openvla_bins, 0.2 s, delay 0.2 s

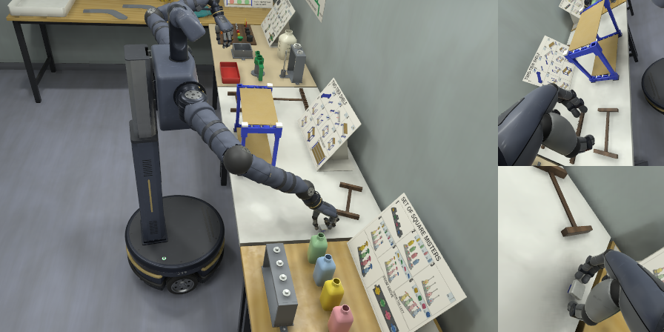R 293 237 1639, -2 87 49, 96 -12 26, 37, tips 15 20 124, 24 72 125, 6 73 125, -10 40 66, -21 39 60. L -139 -633 2148, -6 77 64, -65 -52 56, 37, tips 15 -21 125, 24 -72 125, 6 -73 125, -10 -40 66, -22 -39 60. Base. Camera 1222, 8 -77 -63

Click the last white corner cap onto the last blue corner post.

128 128 128 128 128 128 73 128 129 128 128 127 128 128 126 128 128 128 128 128 128 128 128 128 128 128 128 128 99 128 128 128 128 128 128 128 128 128 128 128 128 128 128 128 128 128 128
